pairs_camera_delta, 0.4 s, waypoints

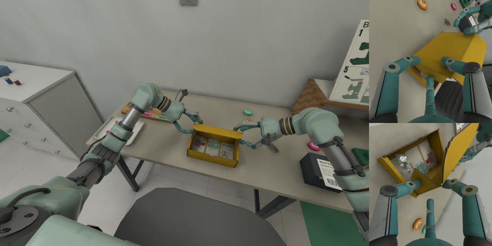R 235 43 607, -67 19 72, -9 -98 18, 50, tips 0 -33 147, 28 17 146, -29 16 147. L 45 5 647, 77 48 42, 59 -28 -76, 50, tips 0 33 147, 29 -16 147, -28 -17 147. Base. Head 16 45. Camera 596, 0 -70 -71

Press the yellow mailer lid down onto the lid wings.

R: position x=-4 y=+18 z=-2 rotation rx=+11.0 ry=+2.1 rz=-2.2 thumb thumb_x=+0 thumb_y=+0 thumb_z=+0 index index_x=+0 index_y=+0 index_z=+0 middle middle_x=+0 middle_y=+0 middle_z=+0 | L: position x=-4 y=+18 z=-2 rotation rx=+11.0 ry=+2.2 rz=-2.2 grip=+1 thumb thumb_x=+0 thumb_y=+0 thumb_z=+0 index index_x=+0 index_y=+0 index_z=+0 middle middle_x=-2 middle_y=+2 middle_z=+0 | base forward=+0 left=+0 turn_left=+0.0 | head pan=+0.1 tilt=+0.0
